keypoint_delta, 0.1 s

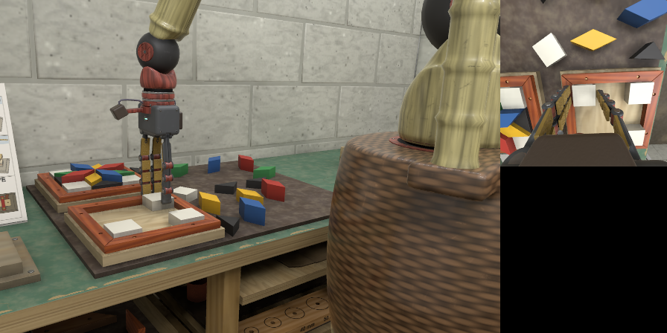R -179 261 846, 0 100 0, 60 0 -80, 57. Base. Camera 1186, 1 23 97, 100 -5 0

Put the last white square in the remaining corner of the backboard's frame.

R500497500 B500500500
